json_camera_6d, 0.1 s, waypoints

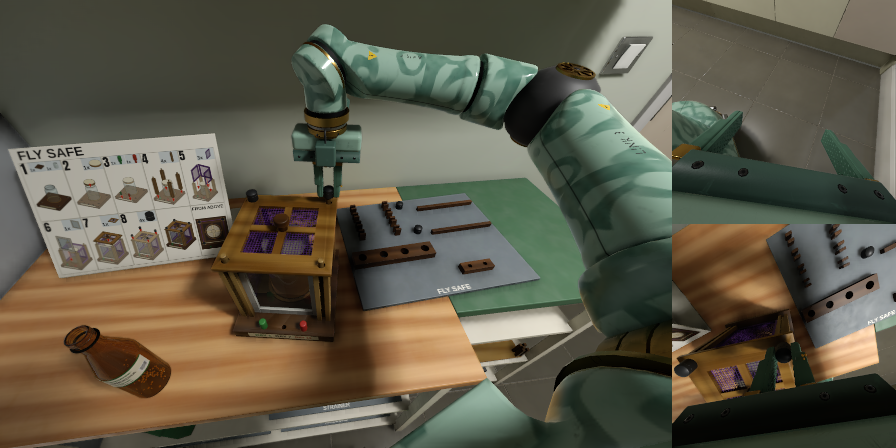R -14 -67 497, 0 72 70, 100 4 -4, 20. L -223 902 338, 32 95 4, -93 33 -15, 110. Base. Head -27 44. Camera 1350, 0 -72 -70
{"right": {"position": [-0.014, -0.067, 0.497], "rotation": [0.058, -0.697, 0.715, 0.998, 0.041, -0.041], "gripper": 0.020}, "left": {"position": [-0.223, 0.902, 0.338], "rotation": [0.156, -0.010, -0.988, -0.933, 0.326, -0.151], "gripper": 0.110}, "base": [0.000, 0.000, 0.000], "head": [-0.465, 0.773]}

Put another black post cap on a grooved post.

{"right": {"position": [-0.015, -0.067, 0.497], "rotation": [0.058, -0.697, 0.715, 0.998, 0.041, -0.041], "gripper": 0.000}, "left": {"position": [-0.223, 0.902, 0.339], "rotation": [0.158, -0.003, -0.987, -0.935, 0.321, -0.151], "gripper": 0.110}, "base": [0.000, 0.000, 0.001], "head": [-0.458, 0.772]}
